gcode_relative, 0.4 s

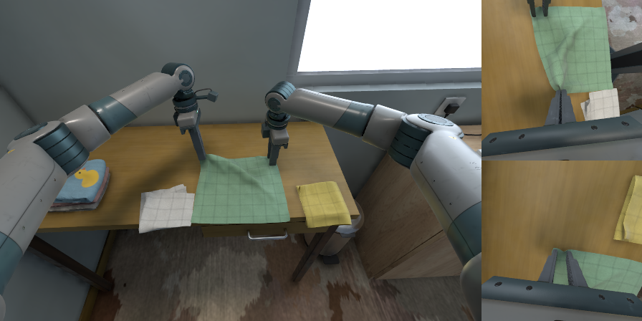R 688 -144 853, 1 0 -100, -100 -7 -1, 23. L 668 99 908, -24 -14 -96, -97 -1 24, 2. Base. Head -3 49. Camera 135 -4 1488, 66 -3 -75, -5 -100 0

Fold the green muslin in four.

T1 G91 G1 X-3.3 Y-0.9 Z0.1 A0.0 B0.2 C-0.1 S15.5
T2 G91 G1 X0.0 Y0.0 Z0.0 A0.0 B0.0 C0.0 S0.0
